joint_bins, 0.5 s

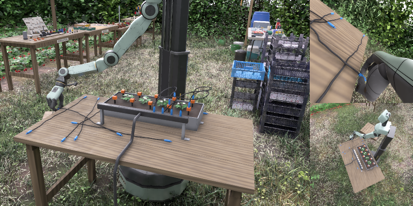R joints 22 33 44 40 -63 -77, 704 -113 746, 4 4 -100, 76 65 5, 0, tips 22 42 128, 26 67 130, 8 54 76, -13 52 67. Torso joints 685. Base. Camera 903 1667 1507, -43 -82 -38, -89 46 3

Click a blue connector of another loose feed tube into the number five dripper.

128 130 122 129 131 125 1 130 141 120 131 117 120 128 128 128 128 128 129 128 128 128 128
